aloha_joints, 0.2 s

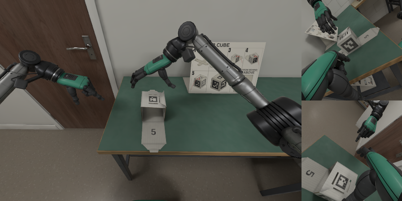R joints 78 24 -49 85 88 -88 -36, 526 -10 980, 0 0 -100, 0 100 0, 96, tips 17 -35 108, 21 130 107, 4 130 109, -13 131 105, -31 125 83. L joints 55 54 -29 85 105 -91 -65, 516 275 919, 1 -15 -99, -8 99 -15, 72, tips 15 12 123, 15 -105 124, 6 -44 74, -10 -40 66, -21 -39 60. Torso joints 206. Base. Head 0 34. Camera 163 0 1258, 72 0 -69, 0 -100 0
[0.958, 0.950, -0.506, 1.480, 1.840, -1.585, -1.141, 0.75, 0.015, 0.012, 0.123, 0.015, -0.105, 0.124, 0.006, -0.044, 0.074, -0.010, -0.040, 0.066, -0.021, -0.039, 0.060, 1.359, 0.411, -0.859, 1.491, 1.537, -1.544, -0.629, 1.00, 0.017, -0.035, 0.108, 0.021, 0.130, 0.107, 0.004, 0.130, 0.109, -0.013, 0.131, 0.105, -0.031, 0.125, 0.083, 0.206, 0.000, 0.000, 0.000, 0.001, 0.592]

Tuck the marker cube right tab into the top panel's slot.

[0.958, 0.950, -0.506, 1.480, 1.840, -1.585, -1.141, 0.75, 0.015, 0.013, 0.123, 0.015, -0.106, 0.124, 0.007, -0.044, 0.074, -0.010, -0.041, 0.066, -0.022, -0.039, 0.060, 1.354, 0.412, -0.860, 1.491, 1.535, -1.540, -0.632, 1.00, 0.015, -0.032, 0.111, 0.021, 0.125, 0.111, 0.004, 0.125, 0.113, -0.013, 0.126, 0.109, -0.029, 0.122, 0.087, 0.206, 0.000, 0.000, 0.000, 0.003, 0.592]
